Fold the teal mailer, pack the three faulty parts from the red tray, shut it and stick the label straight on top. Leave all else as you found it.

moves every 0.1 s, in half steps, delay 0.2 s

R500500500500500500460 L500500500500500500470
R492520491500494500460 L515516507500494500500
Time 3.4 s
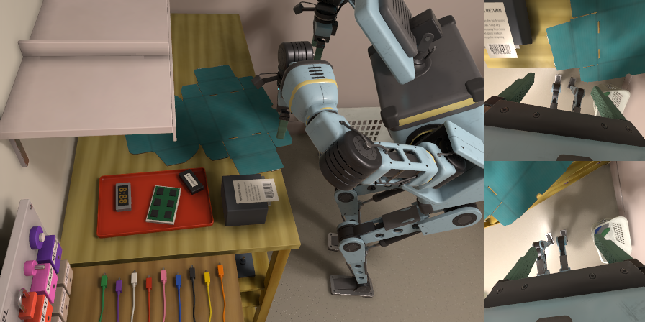C548 R578689540501600500510500600110e606652609 L544694461500600500509500600110e569651390

R478550476500484500460 L538540519500484500500
R469572465500478500500 L554558528500480500500
R467580460499478502460e456528473 L561564532500478500500
R467580460499478502460e459524472 L563564533501478498500
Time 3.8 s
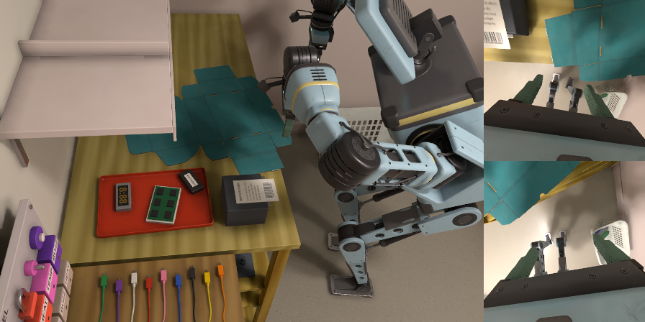C548 R575696537501600500502500600099e603655608 L550699464500600500502500600080e568652390

R468576462499478502460 L560560530501478498500
R477554474499484502460 L542542520500484500500
R491524489500492500460
R498502499500498500466 L504502501502498501500
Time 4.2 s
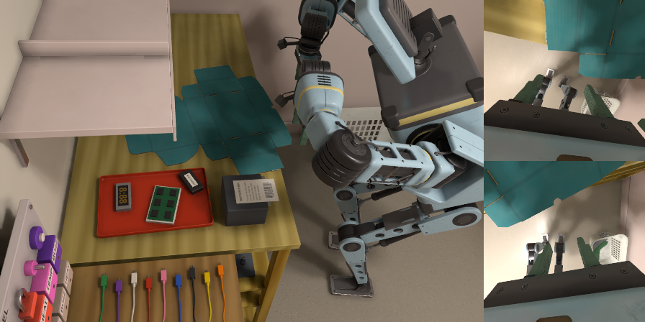C548 R568713528500600500486500599042e594661602 L563713471500600499486501599080e566654394

hold
hold
R500500500 B501498501
B503494504
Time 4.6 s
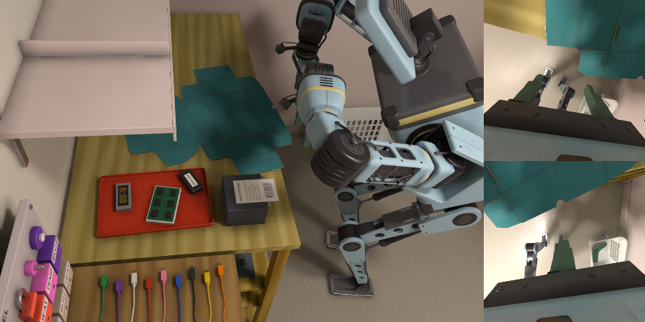C548 R567714528500600500484500599000e592662601 L564714471500600500484500599080e565655394

B506488508
B509481513
B512475516
B514471519
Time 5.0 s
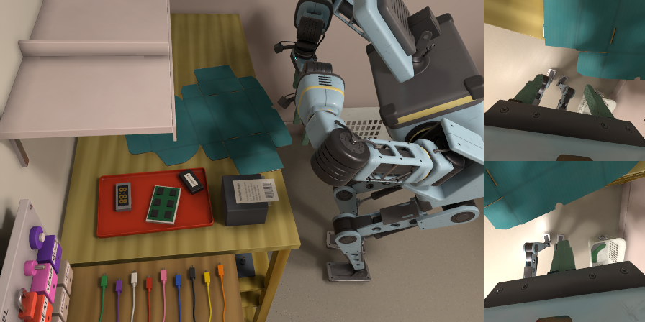C548 R565714529500600500482500598000e590662602 L563714473500600500482500598080e565655396

B515469521
R500500500 B516467522
B517466523
B517466523
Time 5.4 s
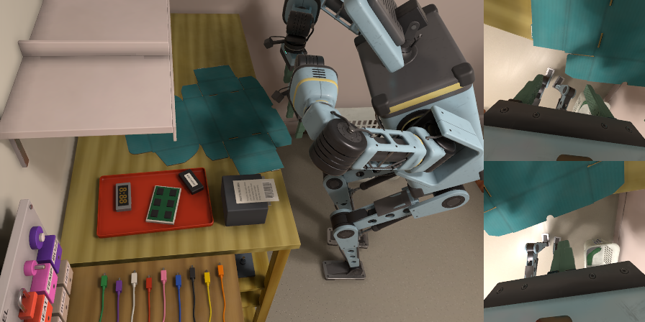C548 R557714537500600500477500597000e578662610 L558714480500600500477500597080e565655403

B516468522
B515470520
B513474518
B510479515
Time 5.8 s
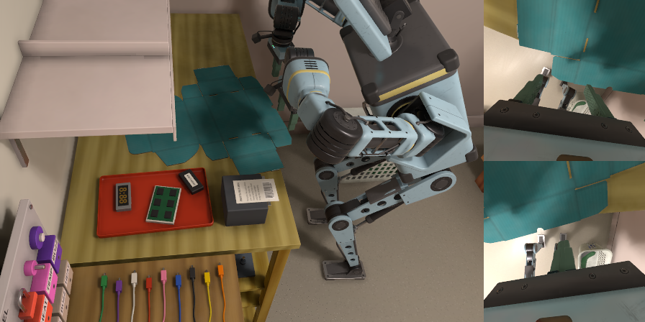C548 R549714544500600500471500596000e564662619 L553714487500600500471500596080e565655411

B507484511
B505490507
hold
hold
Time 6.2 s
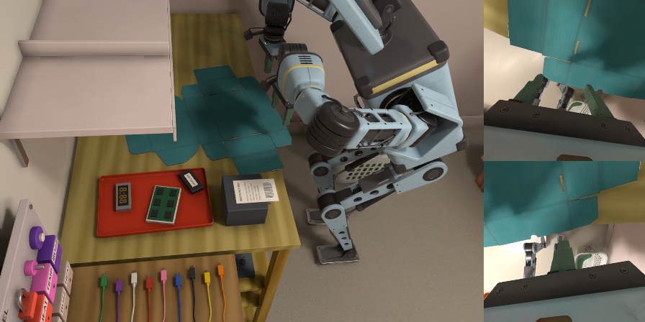C548 R542714549500600500466500594000e553662624 L549714492500600500466500594080e564655417

hold
hold
hold
hold
